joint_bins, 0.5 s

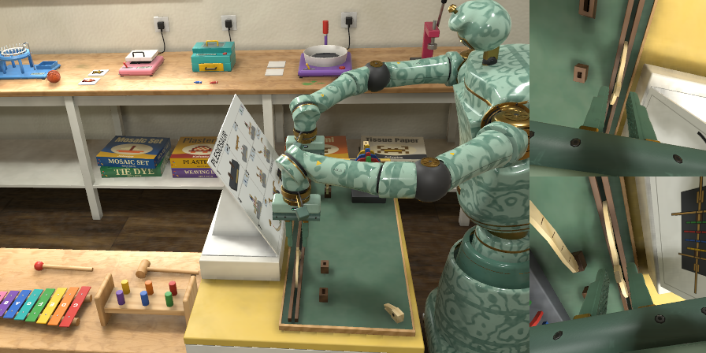R joints 105 -8 -101 43 -112 101 -71, 616 33 77, 0 0 -100, 100 1 0, 24. L joints 104 50 -89 66 125 -111 -37, 615 409 105, 0 0 -100, 100 0 0, 24. Torso joints 214. Base. Camera 516 1536 927, 13 -86 -49, -99 -12 -5

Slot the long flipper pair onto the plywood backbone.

130 128 128 127 129 130 127 1 128 128 128 128 128 128 128 56 128 128 128 128
